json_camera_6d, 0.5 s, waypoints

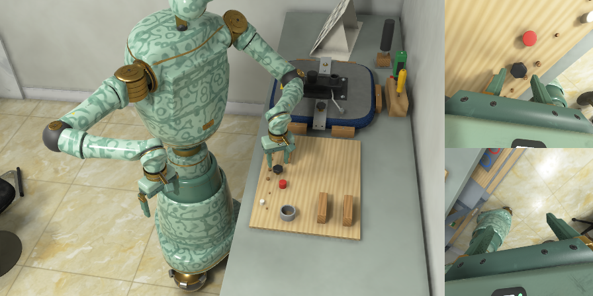R -189 168 1592, 6 75 66, -69 51 -51, 110. L 205 52 1886, 7 75 66, -97 21 -14, 52. Base. Camera 1367, -6 -75 -66
{"right": {"position": [-0.189, 0.168, 1.592], "rotation": [0.723, 0.428, -0.542, -0.689, 0.511, -0.515], "gripper": 0.110}, "left": {"position": [0.205, 0.052, 1.886], "rotation": [0.245, 0.626, -0.740, -0.967, 0.212, -0.140], "gripper": 0.052}, "base": [0.000, 0.000, 0.000]}

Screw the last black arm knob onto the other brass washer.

{"right": {"position": [-0.189, 0.168, 1.592], "rotation": [0.723, 0.428, -0.542, -0.689, 0.510, -0.515], "gripper": 0.110}, "left": {"position": [0.207, 0.078, 1.911], "rotation": [0.244, 0.627, -0.740, -0.968, 0.210, -0.140], "gripper": 0.052}, "base": [0.000, 0.000, 0.000]}
